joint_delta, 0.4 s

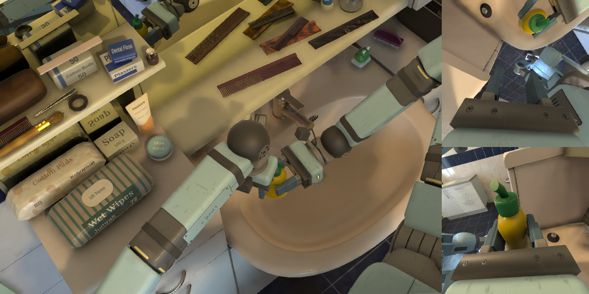R joints -19 119 -22 134 -122 -46 15, 396 -325 207, 43 90 -9, 90 -43 0, 40. L joints 102 -16 -80 81 -80 98 -162, 402 -244 324, 0 0 -100, -98 -18 0, 44. Torso joints 272. Camera 112 154 1322, 34 -38 -86, -83 -55 -8

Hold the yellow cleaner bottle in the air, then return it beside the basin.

R347541715492460508554495
